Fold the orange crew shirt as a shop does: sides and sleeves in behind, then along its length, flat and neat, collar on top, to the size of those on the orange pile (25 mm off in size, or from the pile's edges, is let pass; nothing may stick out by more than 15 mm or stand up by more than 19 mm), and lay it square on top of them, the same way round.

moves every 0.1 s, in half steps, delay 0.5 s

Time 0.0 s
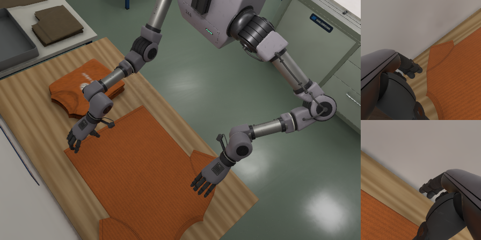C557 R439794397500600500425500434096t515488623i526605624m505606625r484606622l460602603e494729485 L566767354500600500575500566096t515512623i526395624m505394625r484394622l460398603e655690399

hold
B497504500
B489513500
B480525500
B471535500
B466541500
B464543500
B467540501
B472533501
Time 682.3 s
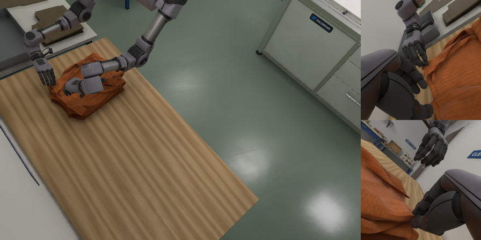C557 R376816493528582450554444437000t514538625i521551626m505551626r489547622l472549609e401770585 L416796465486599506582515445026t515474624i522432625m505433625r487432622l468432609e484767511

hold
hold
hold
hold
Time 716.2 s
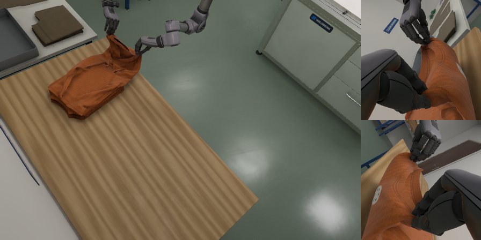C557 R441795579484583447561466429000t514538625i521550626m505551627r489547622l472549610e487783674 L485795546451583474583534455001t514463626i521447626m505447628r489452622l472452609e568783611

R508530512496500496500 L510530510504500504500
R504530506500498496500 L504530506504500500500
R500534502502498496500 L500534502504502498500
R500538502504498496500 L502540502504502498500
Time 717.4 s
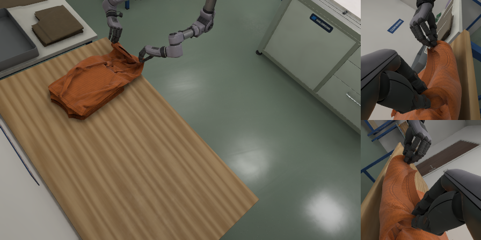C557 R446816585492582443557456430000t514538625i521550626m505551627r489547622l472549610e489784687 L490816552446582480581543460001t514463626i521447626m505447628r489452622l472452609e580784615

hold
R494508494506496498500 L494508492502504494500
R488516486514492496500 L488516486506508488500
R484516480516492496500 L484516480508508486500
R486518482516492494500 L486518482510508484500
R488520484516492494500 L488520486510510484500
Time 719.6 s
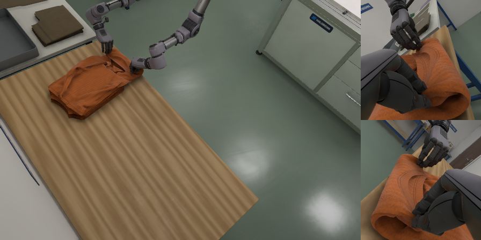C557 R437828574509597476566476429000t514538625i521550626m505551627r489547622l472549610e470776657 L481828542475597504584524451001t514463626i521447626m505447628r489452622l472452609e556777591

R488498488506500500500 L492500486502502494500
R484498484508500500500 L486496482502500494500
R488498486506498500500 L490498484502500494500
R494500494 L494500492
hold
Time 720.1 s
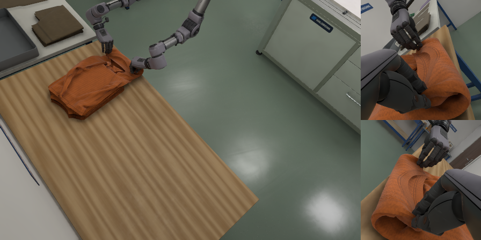C557 R437828574509597476566476429000t514538625i521550626m505551627r489547622l472549610e470776657 L481828542475597504584524451001t514463626i521447626m505447628r489452622l472452609e556777591

hold
hold
hold
Rt504531485m500488493 Lt504465484i498519492l500499500
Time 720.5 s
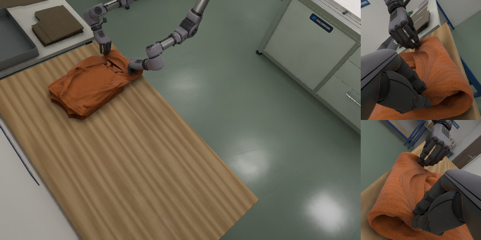C557 R434827572509598480567479429000t514538625i521550626m505551627r489547622l472549610e467772652 L479828538479598506584521450001t514463626i521447626m505447628r489452622l472452609e552774586

Rt503522490i499491496m500495495r500505500l499505500 Lt503475489i499511495m500508494r500495500l499495501
Rt501502497i501509501m500507498r499510500l498512501 Lt501495496i501494500m500493499r499490500l497485502
Rt501489499i501516500m500513500r498519500l496517501 Lt501510498i501487499m500487498r498478502l497484500
Rt501485500i502517500m500517499r499514500l496517500 Lt501514499i502484500m500484499r499483501l497485499
Rt500485501i501513499m500512499l498510499 Lt500516500i501488499m500489498r499490499
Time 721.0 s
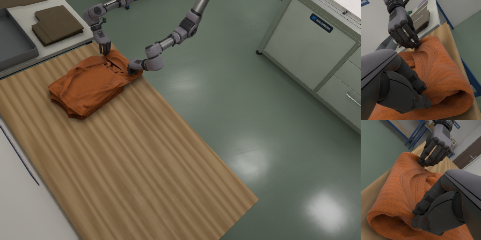C557 R434827572509598480567479429000t514538625i521550626m505551627r489547622l472549610e467773652 L479828538479598505584521450001t514463626i521447626m505447628r489452622l472452609e551774586

Rt500494500i500505499m500505499r500505500 Lt500507500i500495499m500496499l499495500
Rt500499500 Lt500501500i500500499r500499499
Ri500499500 Li500501500m500501500l500499500
hold
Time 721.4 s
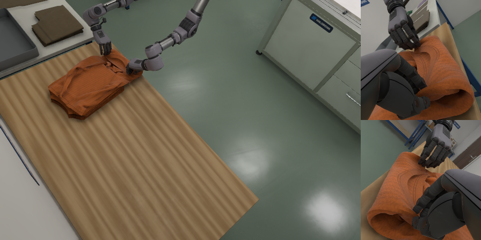C557 R434827572509598480567479429017t515531624i522564626m505563626r488564622l468565610e467773652 L479828538479598505584521450018t515469624i522436626m505435626r488434623l468436610e552774586

hold
hold
R500498500 L500498500
R498486500 L500486500
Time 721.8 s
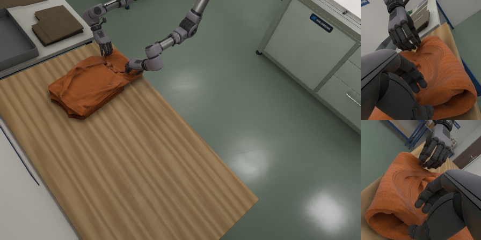C557 R434827572509598480567479429028t515525624i522569625m505568625r487568622l467569609e467773652 L479828538479598505584521450029t515475624i522431625m505431625r487431622l467431609e552774586

R498474500 L502472498
R498466502 L502466498
R498466502 L502466498
R496462502502500500500 L502462496500502500500
R492454502 L502454494
R490442502502498498500 L504444492502502498500
R490436504502496498500 L504436494504504498500
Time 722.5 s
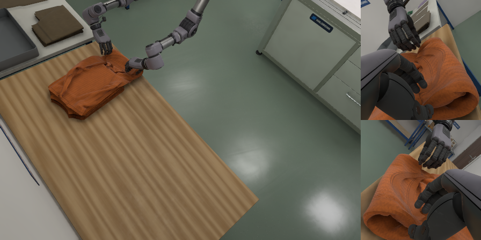C557 R434824572509598480567479429028t515525624i522568625m505568625r487568622l467569609e467773653 L479824538479598505584521450029t515475624i522431625m505431625r487431622l467431609e552774587

R488432504502496498500 L504432492504504498500
R490436504502496496500 L504436492502504498500
R490442504 L504444492502502498500
R492454504502498498500 L504454494502502498500
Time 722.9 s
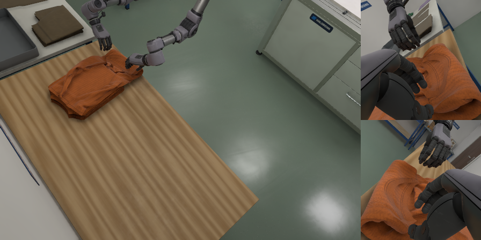C557 R433814572509598481567480428028t515525624i522568625m505568625r487568622l467569609e466773653 L480814537479598505584520450029t515475624i522431625m505431625r487431622l467431609e552774586

R496474502 L502474498502502500500
hold
hold
L500500500
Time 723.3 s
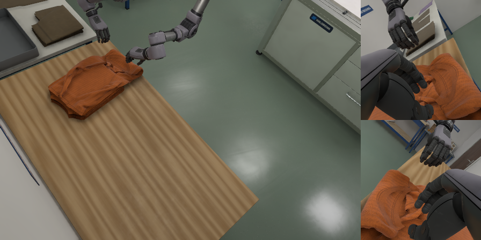C557 R431801573511598482568480430028t515525624i522568625m505568625r487568622l467569609e463771652 L481802536481598507583520448029t515475624i522431625m505431625r487431622l467431609e551772582

hold
hold
B504500500
B514500500
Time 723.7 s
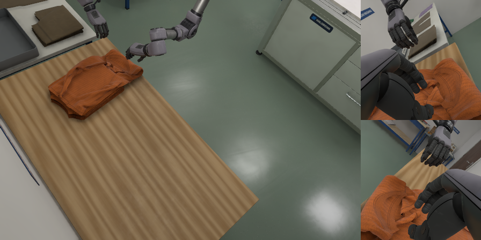C557 R430795574512598483569480430028t515525624i522568625m505568625r487568622l467569609e461770651 L481795535481598509582520447029t515475624i522431625m505431625r487431622l467431609e551771580

B527500500
B540500500
B551500500
B557500500
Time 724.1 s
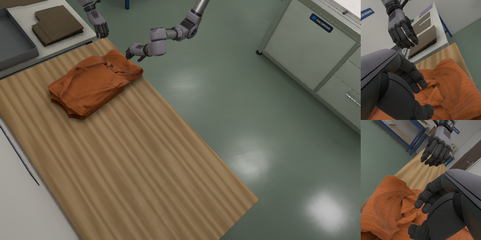C557 R430795574512598483569480430028t515525624i522568625m505568625r487568622l467569609e461770651 L481795535481598509582520447029t515475624i522431625m505431625r487431622l467431609e551771580

B561500500
B560500500
B554500500
B546500500
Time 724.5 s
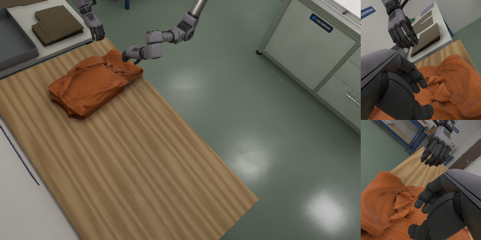C557 R422795564512598483569480430028t515525624i522568625m505568625r487568622l467569609e450770639 L473795525481598509582521447029t515475624i522431625m505431625r487431622l467431609e540771567

B534500500
B522500500
hold
hold
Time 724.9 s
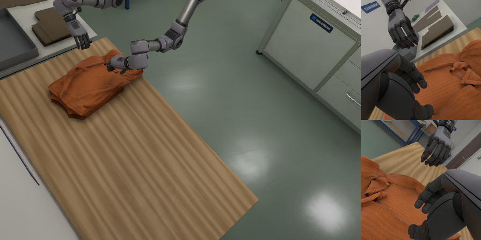C557 R407795545512598483569479430028t515525624i522568625m505568625r487568622l467569609e438770623 L458795506481598509582521447029t515475624i522431625m505431625r487431622l467431609e528771552

B500500500
B506500500
B519500500
B534500500
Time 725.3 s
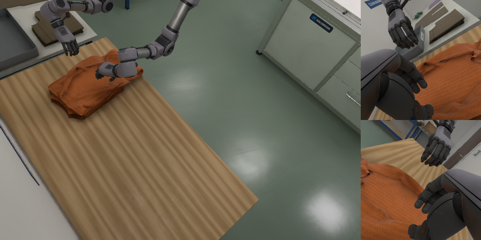C557 R396795532512598483569480430028t515525624i522568625m505568625r487568622l467569609e427770610 L447795493481598509582520447029t515475624i522431625m505431625r487431622l467431609e517771539

B545500500
B549500500
B543500500
B528500500
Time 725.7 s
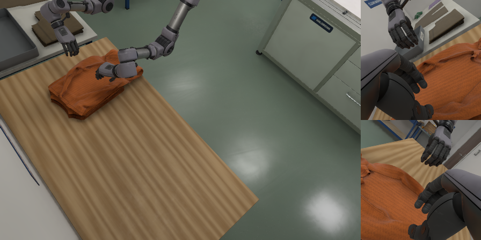C557 R396795532512598483569480430028t515525624i522568625m505568625r487568622l467569609e425770608 L447795493481598509582520447029t515475624i522431625m505431625r487431622l467431609e515771537

hold
hold
R504504504 L502504504 B500500500
R502506496502500502500 L492502490498500498500
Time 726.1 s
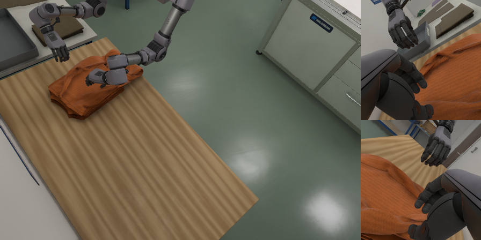C557 R383795517512598483569479430028t515525624i522568625m505568625r487568622l467569609e413770593 L434795478481598509582521447029t515475624i522431625m505431625r487431622l467431609e503771522

R500510488502498504500 L480498476498502498500
R504518490504498504500 L480500472498502496500
R508524494506498504500 L480506474498502496500
R506518490504498506500 L478504472496502496500
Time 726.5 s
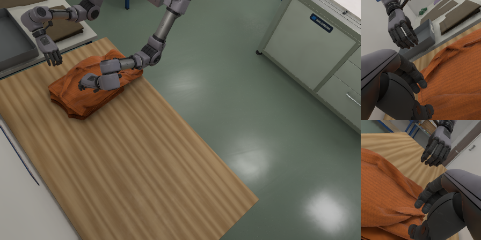C557 R381795513512598483569480430028t515525624i522568625m505568625r487568622l467569609e411769591 L432795474481598509582520447029t515475624i522431625m505431625r487431622l467431609e501771519

R504516490504498506500 L480502476
L488500486498500498500
hold
hold
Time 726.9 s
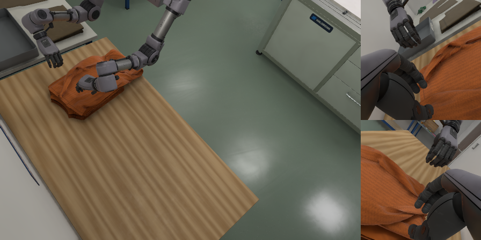C557 R381799512510599486570483431028t515525624i522568625m505568625r487568622l467569609e413769587 L428796470484598508582518446029t515475624i522431625m505431625r487431622l467431609e496766515

R500502500 L502502502
R502502500t500498500i500502500m500502500r500503500l500502500
R510508502502494500500t500497500i500503500m500503500l499503500 L500500500
R522514504502488502500
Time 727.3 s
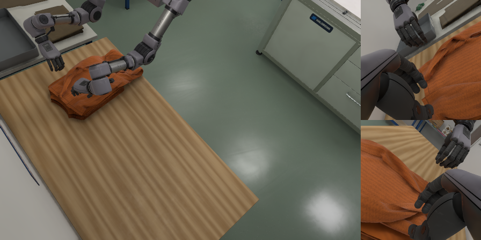C557 R382801510508599489571487431028t515525624i522568625m505568625r487568622l467569609e415768586 L425796465486599507582515445029t515475624i522431625m505431625r487431622l467431609e493763512

R526516506504486502500
R528518508504484502500
R526518506504484502500
R526518506504484502500
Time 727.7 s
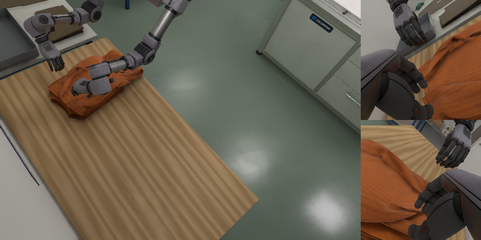C557 R382801510508599489571487431029t515525624i522569625m505569625r487569622l467570609e415769586 L425797466486599506582515445029t515475624i522431625m505431625r487431622l467431609e493763513

R528518506504484502500
R526518508504486502500
R516518504
R506520502502498500500
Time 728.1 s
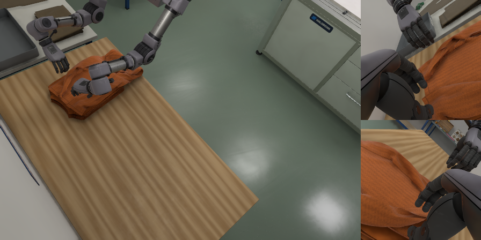C557 R388805512507599492579489440034t515522624i523571625m505571625r487571622l467572609e419769584 L425796465486599506582515445029t515475624i522431625m505431625r487431622l467431609e493763512

R502524500
R502526500
R502524500
R502522500
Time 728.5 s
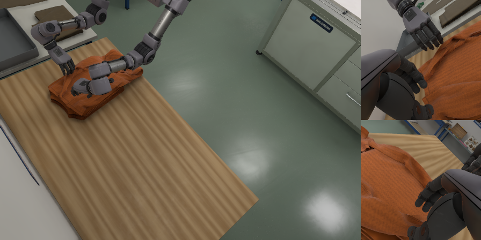C557 R393809513506600495585492448034t515522624i523571625m505571625r487571622l467572609e423769582 L425796465486599506582515445029t515475624i522431625m505431625r487431622l467431609e493763512

R500512500
hold
hold
hold
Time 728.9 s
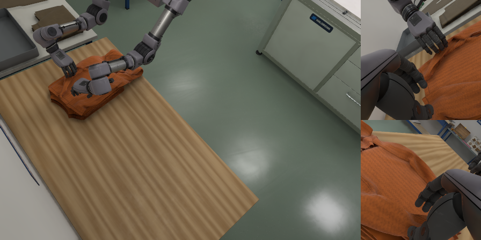C557 R394815513507600496585492448034t515522624i523571625m505571625r487571622l467572609e423769582 L425796465486599506582515445029t515475624i522431625m505431625r487431622l467431609e493763512

hold
R502502498504500506500
R504502498506500512500
R506502496508500514500
R504504498508500514500
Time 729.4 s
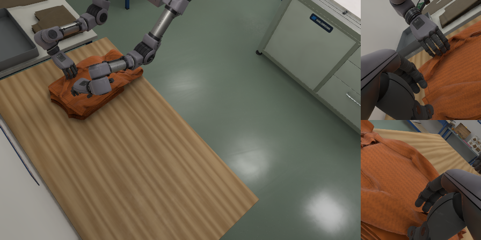C557 R394817513507600496585492448034t515522624i523571625m505571625r487571622l467572609e423770582 L425796465486599506582515445029t515475624i522431625m505431625r487431622l467431609e493763512

R502502498
hold
hold
R498500500t500502500i500499500m500499500r500497500l500498500
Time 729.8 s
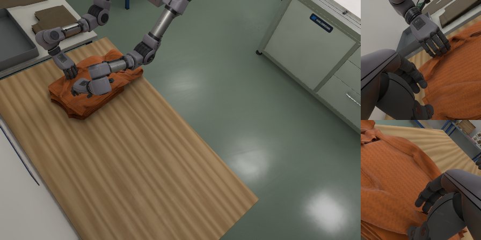C557 R394817513500600500585500448034t515522624i523571625m505571625r487571622l467572609e426769580 L425796465486599506582515445029t515475624i522431625m505431625r487431622l467431609e493763512

R498500502t500505500i500496500m500495500r501494500l501495500
R496500502
R496500502t500504500i500496500m500495500r501494500l501495500
Rt500503500i500496500m500495500r501494500l501495500
